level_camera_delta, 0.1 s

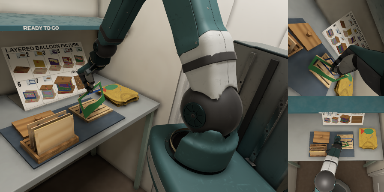R -183 361 726, 14 98 16, -83 3 56, 0, tips 15 38 125, 16 53 126, 7 45 65. Base. Camera 534, 7 44 89, 99 -15 0

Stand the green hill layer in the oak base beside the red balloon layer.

R494498481496480484500t501508498i501493498m500500500 B500500500
